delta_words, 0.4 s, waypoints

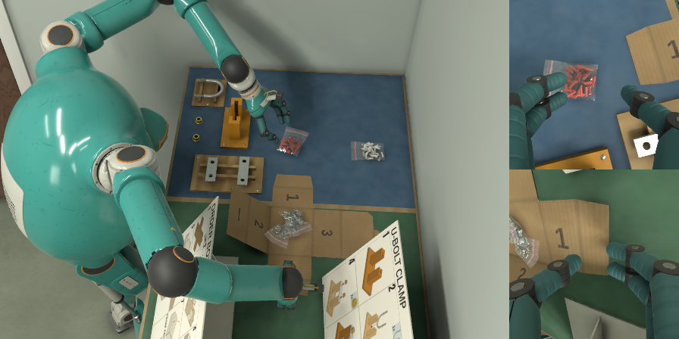R 74 1508 849, 5 88 46, -6 47 -88, 25, tips 0 -22 145, 12 20 147, -12 21 147. L 63 1454 1318, 51 85 -13, -36 7 -93, 56, tips 0 37 146, 12 -36 147, -12 -36 147. Base. Camera 1557, 0 78 63, 100 0 0

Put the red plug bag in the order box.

R right 0 open 1t500500500i500500500m500500499 L left 3 down 3 away 27 ccw 1t500500500i500500500m500500500 B500500500
